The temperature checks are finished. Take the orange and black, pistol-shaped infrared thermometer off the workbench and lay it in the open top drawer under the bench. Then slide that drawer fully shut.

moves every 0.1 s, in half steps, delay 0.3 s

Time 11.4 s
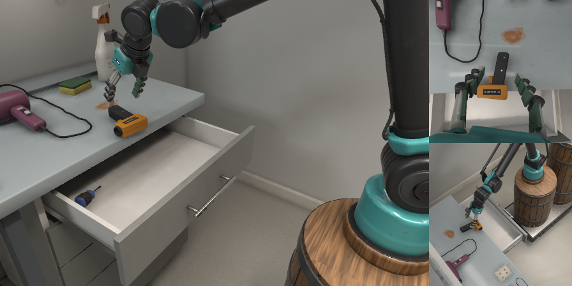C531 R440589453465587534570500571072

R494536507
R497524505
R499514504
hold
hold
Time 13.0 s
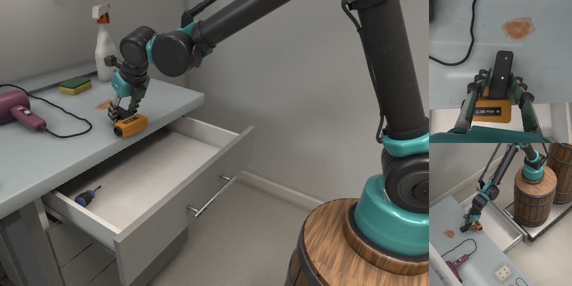C531 R436604456465587534570500571039

hold
hold
R504484499
R509468496
R530452487
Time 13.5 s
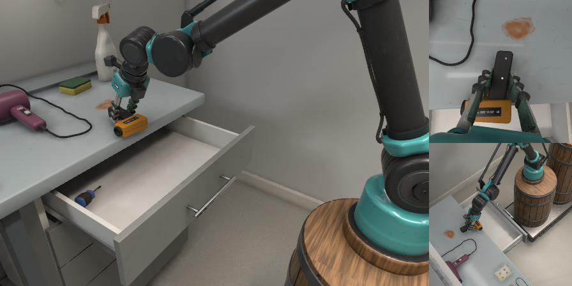C531 R436604456466587534570500571034

R551446478
R577462469
R593484463500498500500
R595500461
R586510465
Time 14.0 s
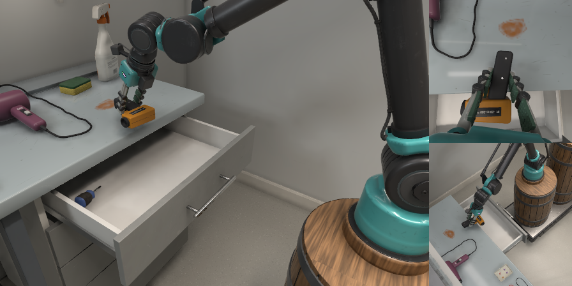C531 R445595453465587534570500571034

R572510471
R556508478
R538504483
R522500489
R512498495
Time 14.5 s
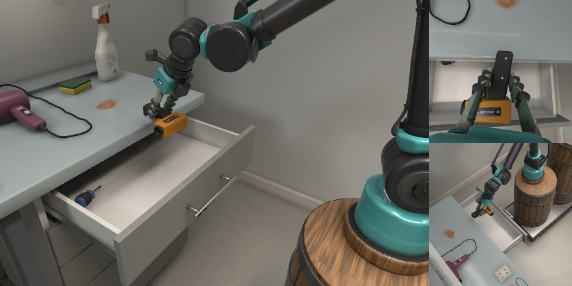C531 R467596444465587534569500572034

hold
hold
hold
hold
R500508500
R500524500
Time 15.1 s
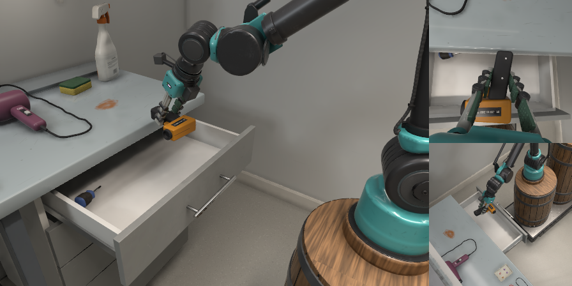C531 R471597442465587534570500572034

R502548501
R502568499
R501584498
R501592498
R501594498
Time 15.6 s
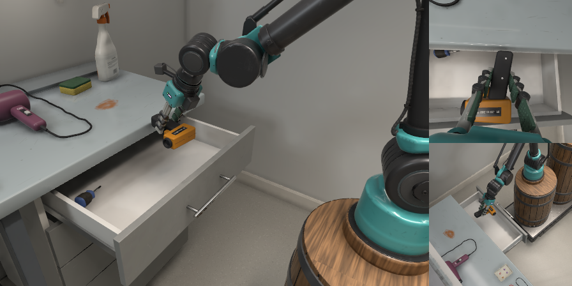C531 R471606442465587534570500572034

R501588498
R502576499498502499500
R502562499
R500544500
R500530500
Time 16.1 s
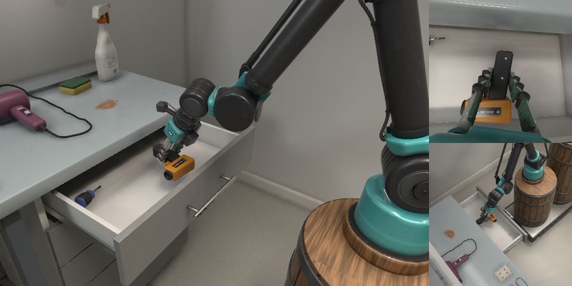C531 R471631442465587534570500572034

R502520499
R502512499
hold
hold
R500498500500500500521
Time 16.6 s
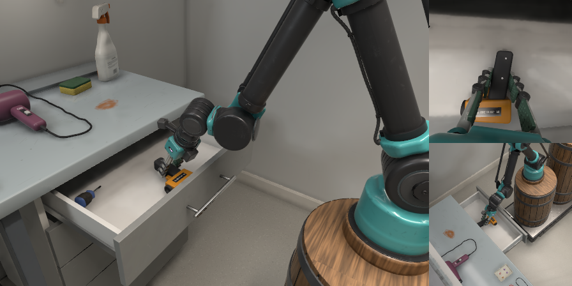C531 R471642442465587534570500571034

hold
hold
hold
hold
hold
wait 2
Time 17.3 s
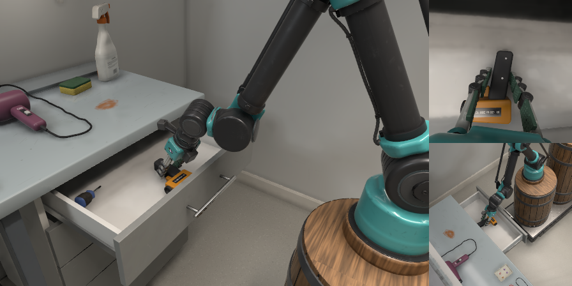C531 R471643442465587534570500571043

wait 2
R502486499
R505470497
R510446494
R513422491500500500460
R515406491499500498460
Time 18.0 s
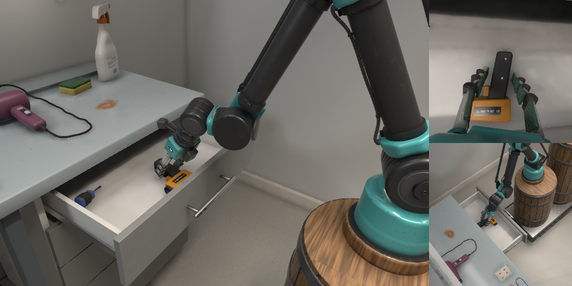C531 R471641442465587534570500571056

R517402490497500497460
R528406481495502497500
R543416470495502495500
R561438456495502495460
R576462446495502497460
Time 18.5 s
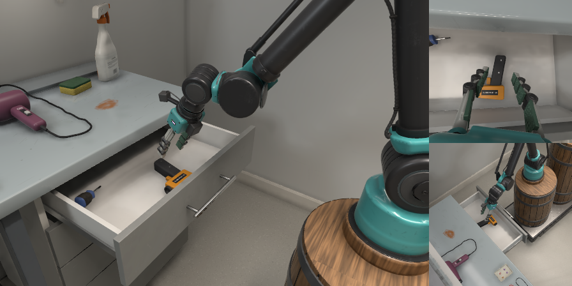C531 R475619440468589532570500571055

R582482439495502497500
R585494438495502495500
R584500440493502494500
R584504440493502494500
R579520442493500494500
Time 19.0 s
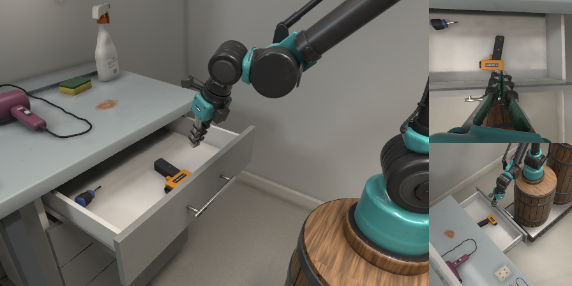C531 R494607426472592528572500569000

R574540447494502492500
R556564459494502492500
R536584472493502494500
R516588486493502494500
R505582495493502494500
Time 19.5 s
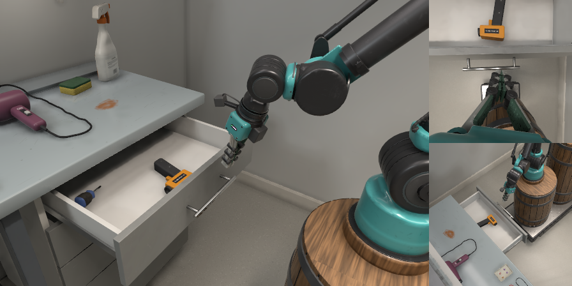C531 R515614411478595524573500568000

R500570500493502494500
R500554500495500495500
R500534500497500495500
R500518500
R500508500
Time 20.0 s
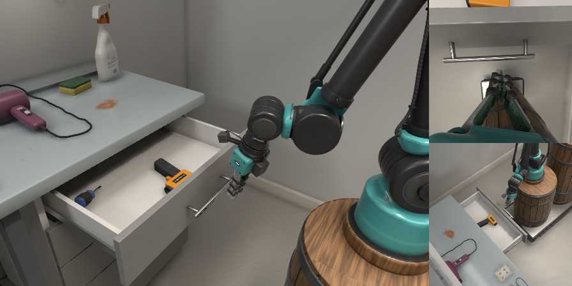C531 R518636408482596519574501567000

hold
hold
hold
hold
hold
hold
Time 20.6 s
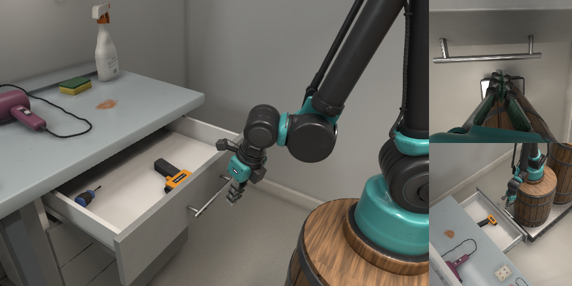C531 R518640408484597518574500567000

R499498502
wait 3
R495498503
R485498509501500502500
R473498518503500503500
R462498525505500505500
R450500532507500506500
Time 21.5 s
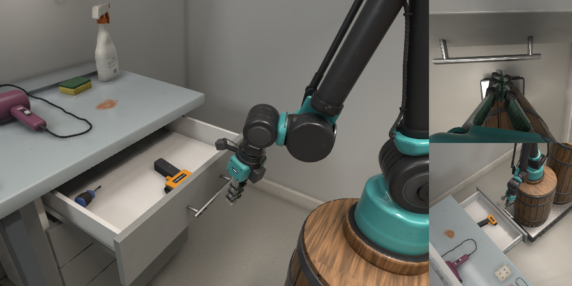C531 R518640409484597518574500567000

R435500541510500509500
R425500548510500509500
R420500551512500509500
R418500553511500511500
R420500551511500511500
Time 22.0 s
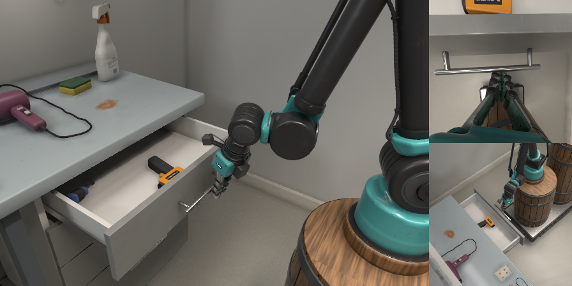C531 R506641416479595523574500567000

R420498553512500509500
R420498551510500509500
R420498551510500511500
R420498551511500511500
R428498547512500509500
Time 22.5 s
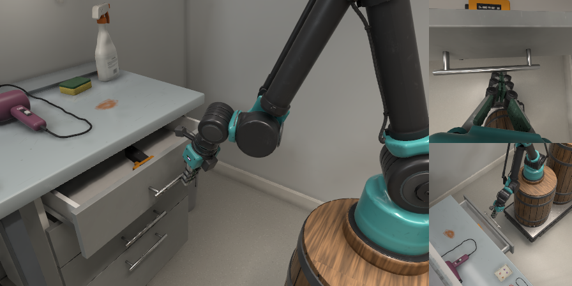C531 R484641431470590533574500567000

R435498541508500508500
R448498532506500508500
R458498526507500506500
R470496519505500505500
R478496513
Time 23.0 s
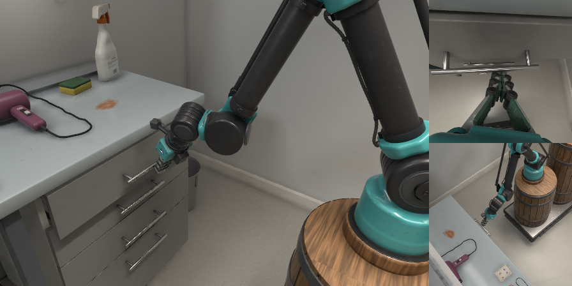C531 R463642444463583541574500567000

R487498509501500502500
R492498508
R497496505502500501500
hold
hold
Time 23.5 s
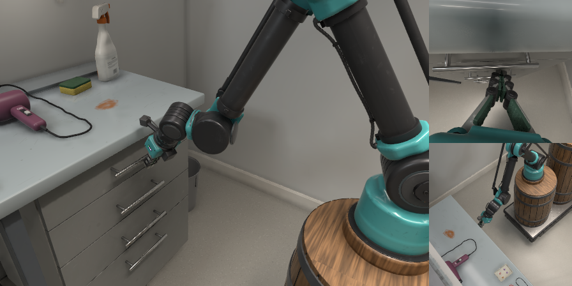C531 R455642449460580544574500567000

R501498498
R505494495
R515490490
R532482480500500500540
R552474466500500500540
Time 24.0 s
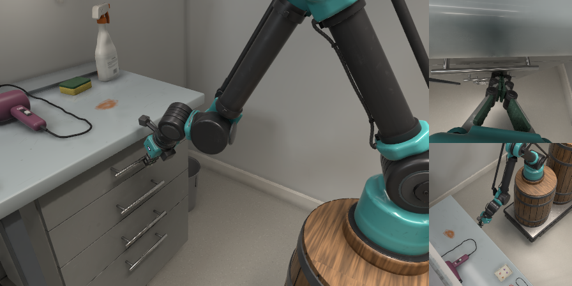C531 R454642450460580544574500567000

R565466457500500500540
R568464456500500500540
R562470461500500500540
R550476468500502500540
R535480476500500500540
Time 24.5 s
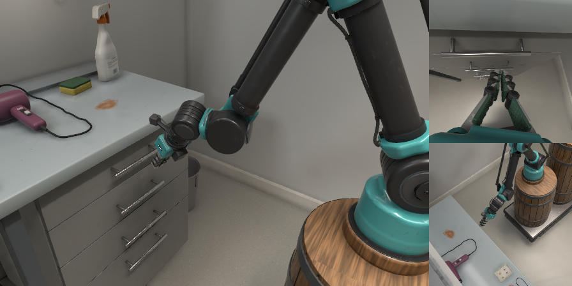C531 R465637443460580544574500567009

R525486484500500500540
R515492491500500500540
R505496497500500500538
hold
hold
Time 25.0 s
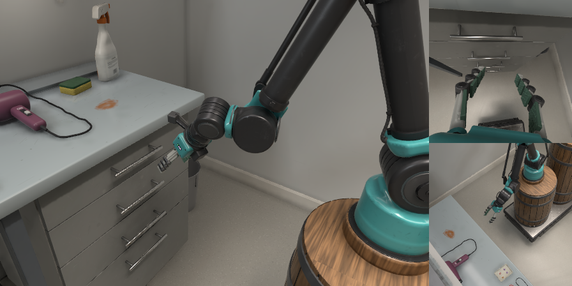C531 R477631435459580545574500567078

hold
hold
hold
hold
hold
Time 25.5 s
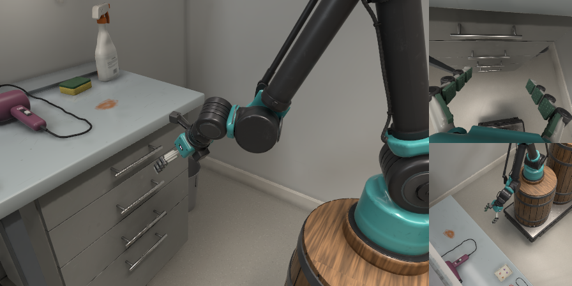C531 R477631435459580545574500567116

hold
hold
hold
hold
hold
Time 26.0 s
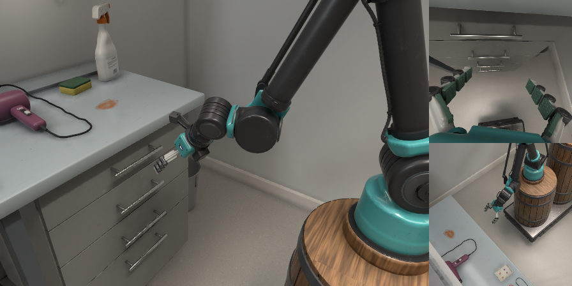C531 R477631435460580545574500567116

done
